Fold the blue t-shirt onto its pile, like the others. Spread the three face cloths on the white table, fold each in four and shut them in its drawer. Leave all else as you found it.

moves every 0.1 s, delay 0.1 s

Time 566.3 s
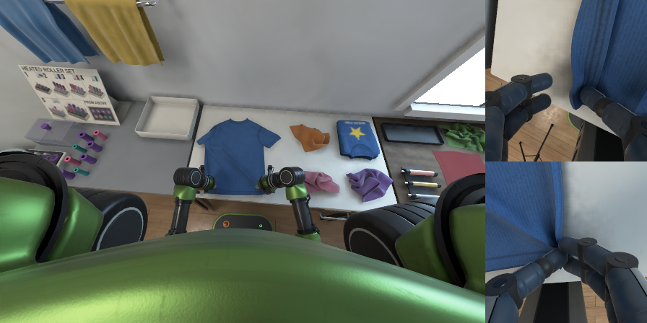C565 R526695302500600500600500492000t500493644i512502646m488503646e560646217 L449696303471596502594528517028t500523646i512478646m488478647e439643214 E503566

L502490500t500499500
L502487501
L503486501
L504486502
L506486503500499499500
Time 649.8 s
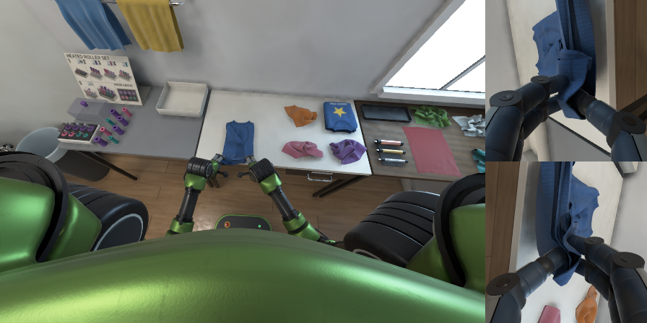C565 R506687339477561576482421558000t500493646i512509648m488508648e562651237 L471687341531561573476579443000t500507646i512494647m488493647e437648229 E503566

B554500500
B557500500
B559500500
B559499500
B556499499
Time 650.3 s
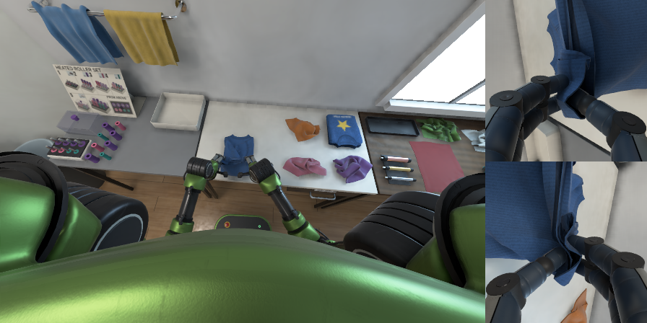C565 R506687338477562575482421559000t500493646i512509648m488508648e562651235 L471688340531562572476579443000t500507646i512494647m488493647e437648226 E503566

B551500499
B545500500
B537500500
B528500500
B518500500
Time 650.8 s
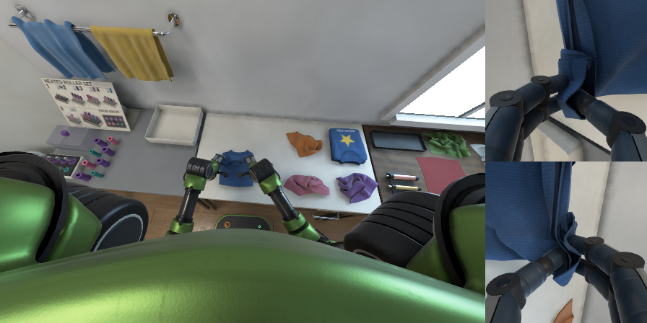C565 R506688337477562575482421559000t500493646i512509648m488508648e562651233 L471688339531562572476578443000t500507646i512494647m488493647e437648225 E503566

hold
hold
hold
hold
hold
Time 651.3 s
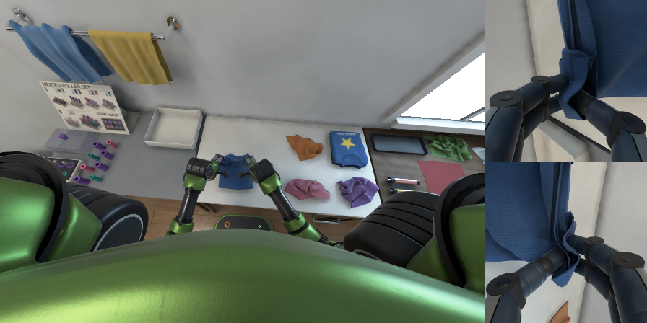C565 R506687338477562575482421559000t500493646i512509648m488508648e562651235 L471687340531562572476579443000t500507646i512494647m488493647e437648226 E503566

hold
hold
hold
hold
R500500500499501501500 L500500500499499499500
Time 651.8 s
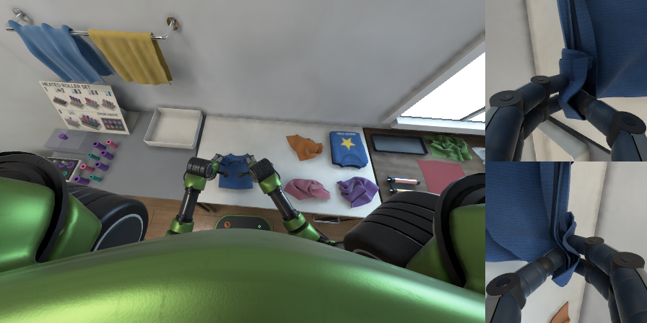C565 R506687338477562575482421559000t500493646i512509648m488508648e562651234 L471688340531562572476579443000t500507646i512494647m488493647e437648226 E503566

R500502502498502502500 L500502502498498498500
R501504505496503504500 L500504504496497496500
R501505506495505506500 L500505506494495495500
R501507508493506508500 L500507507492494494500
R501508509491507509500 L500508508490493492500
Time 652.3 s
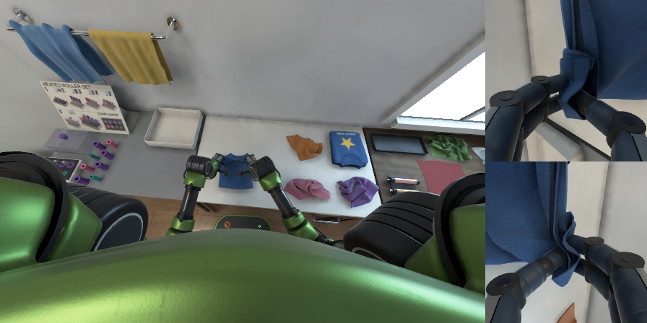C565 R506689340477564573487423563000t500493646i512509648m488508648e561651236 L471689341531564571482577439000t500507646i512494647m488493647e438649229 E503566

R502509511490508511500 L500509509489491491500
R502511512489510512500 L501510511488490490500
R502512513488511513500 L501512511487490489500
R501513512487510513500 L500512511486490488500
R501512512487510513500 L500512510486489488500
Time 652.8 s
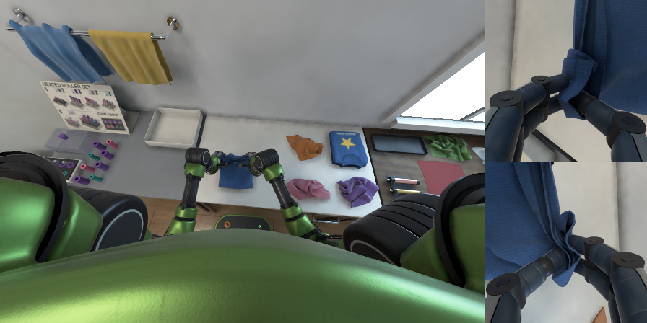C565 R507694345475571566509434574000t500493646i512509648m488508648e556652242 L471694346531571563502566425000t500507646i512494647m488493647e442651239 E503566

R501512511487510513500 L500512510486489489500
R501513510487512511500 L500513509486488491500
R501513509486512508500 L500513509485488493500
R501513509485513506500 L501513509484487495500
R501513509485513505500 L501512509484487496500
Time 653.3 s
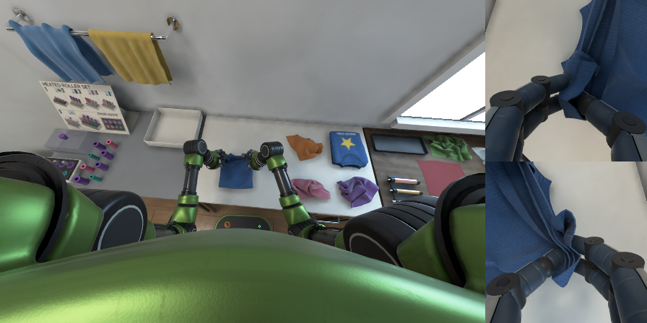C565 R507700350472579555534455582000t500493646i512509648m488508648e553652251 L471700350533579552526546415000t500507646i512495647m488493647e443652250 E503566

R501513509485513505500 L501513508484487496500
R501513508485513505500 L501513507484487497500
R501513507484513505500 L500513507484487497500
R501512507484513505500 L500512507484487497500
R501512507485513504500 L500512506484487497500
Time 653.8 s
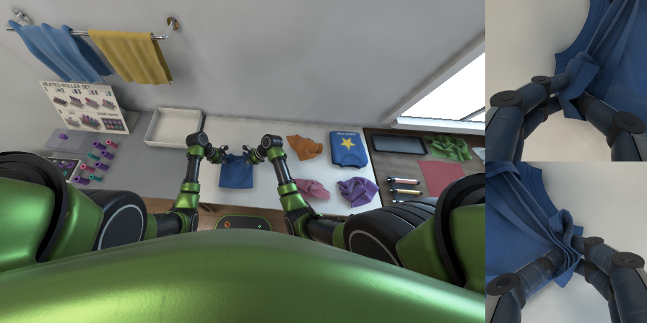C565 R508707353475588540554478582000t500493646i512508648m488508648e550651261 L471707354529588537546521414000t500507646i512495647m488494647e444651262 E503566

R501512507485512503500 L501512506484488498500
R501511507484510500500 L501511505484490501500
R500510507483508497500 L501510505484492505500
R500510506483507495500 L501509505484493507500
R500509505483506495500 L501509505484494507500
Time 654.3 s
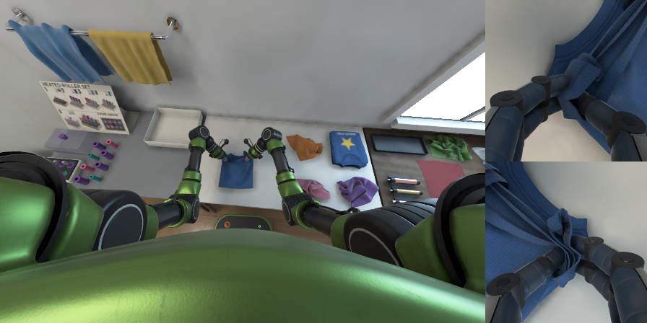C565 R508713356478595520568500573000t500493646i512508648m488508648e548648274 L472712356524595518561500421000t500507646i512495647m488494647e444649274 E503566

R500508505485506495500t500516493i500486494m500487494 L501508504485494507500
R500506504486505495500 L501507503487495506500
R501505503488504496500t500515494m500488495 L500506502489496505500
R501504502490504497500 L500504501491497504500
R501503501493503497500 L500503501493497503500
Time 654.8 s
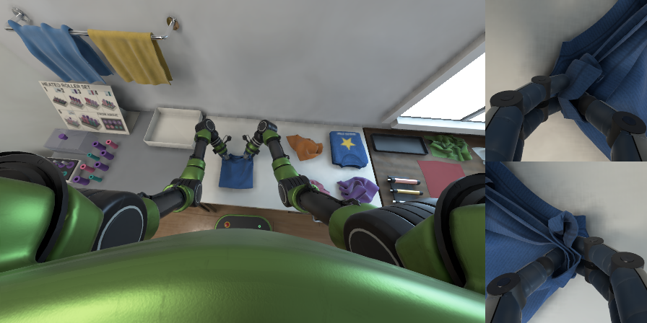C565 R508717358487599498574511566000t500493646i512508648m488508648e545642288 L472717358513599497568489427000t500507646i512495647m488494647e446645287 E503566

R501502500495502498500 L501502500495498503500
hold
hold
hold
hold
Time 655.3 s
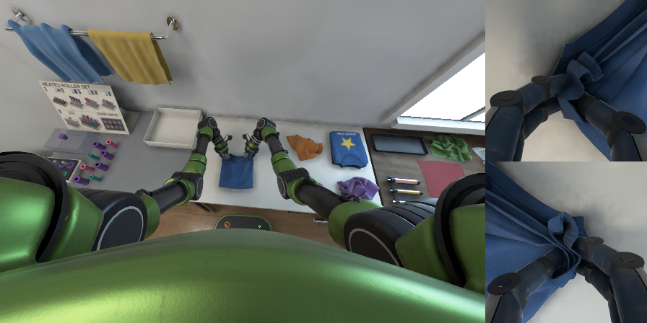C565 R508718358489599491577514563000t500493646i512508648m488508648e544639293 L472718358510599490570486430000t500507646i512495647m488494647e447643292 E503566

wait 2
R501499501t500511494i500489495m500490495 L499499501t500478487i500516491m500517491
R502499502t500499498i500501498m500501498 L498499502t500494495i500502497m500503497
R503499504501500499500t500485499i500513499m500514499 L497499504t500513500i500485500m500486500
R504499505t500481500i500517499m500518500 L497499506501500501500t500520500i500480500m500481500
R504499506501500499500t500482500i500516500m500516500 L497499507t500522501i500479501m500480500
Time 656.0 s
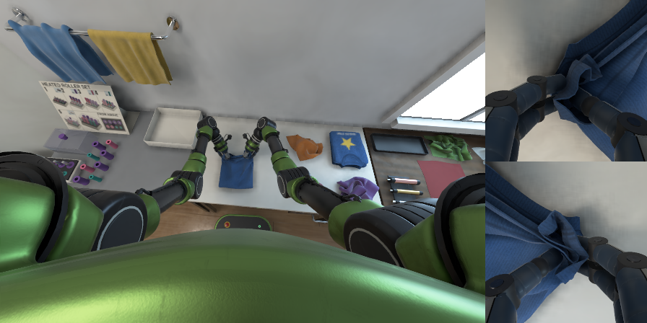C565 R509718360490599492577513563012t500485645i512514647m488514647e544638294 L471718359510599490570486430007t500513645i512488646m488487646e447642293 E503566

R504499506501500499500t500491500i500509500 L497499507501500501500t500512500i500489500m500489500
R504499506501500499500t500497500m500503500 L497499507501500501500t500503500i500496500m500496500
R505498506501500499500i500501500m500501500 L497498507502500501500
R504499505501500499500t500501500 L497499505m500501500
R503499504 L498499504501500501500
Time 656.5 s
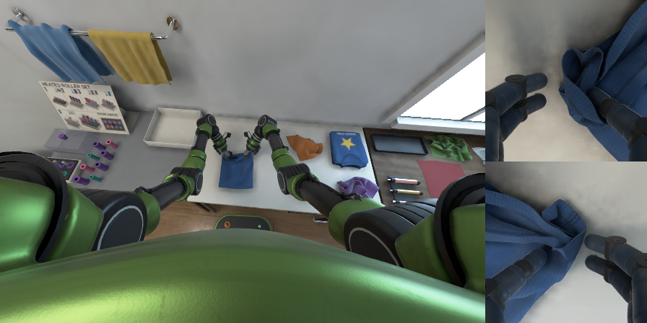C565 R511718363491599493577511563037t500472646i512526647m488526647e544637297 L469718363508599492571489430037t500528645i512474646m488473646e447641296 E503566

R502499502
hold
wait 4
R500499498
L500498498
hold
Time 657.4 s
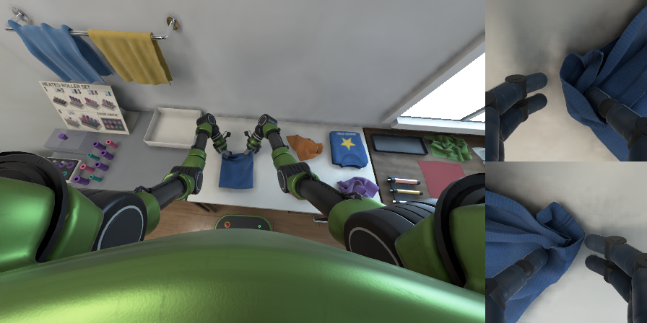C565 R511718364492599493577511563036t500473646i512526647m488526647e544636298 L469718364507599493571490430036t500527645i512474646m488474646e447640297 E503566

hold
hold
R500494499501501499500 L500495499500499500500
R500490499501503499500 L500491499501498501500
R500486499501504498500 L500487499501496501500
